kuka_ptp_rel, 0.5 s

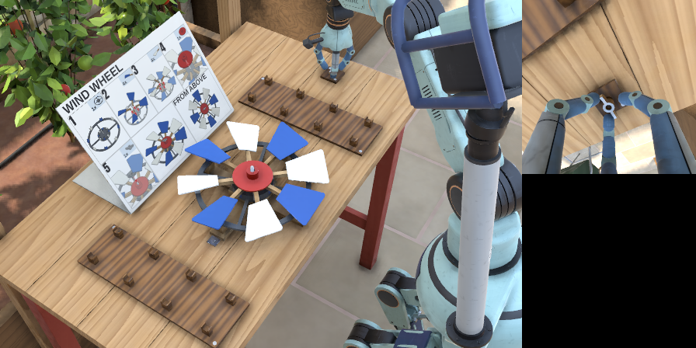R joints 35 38 69 7 64 23, 491 -340 29, 1 0 -100, 50 -87 0, 33, tips 0 -24 147, 22 12 147, -21 12 147. Torso joints 172. Base. Camera -113 916 1157, 37 -54 -75, -84 -55 -2

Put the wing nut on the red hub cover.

GRIP(14.6)
SET_thumb({thumb_x 0.0, thumb_y 7.2, thumb_z 0.0})
SET_index({index_x -5.3, index_y -4.1, index_z 0.1})
SET_middle({middle_x 6.0, middle_y -4.1, middle_z 0.1})
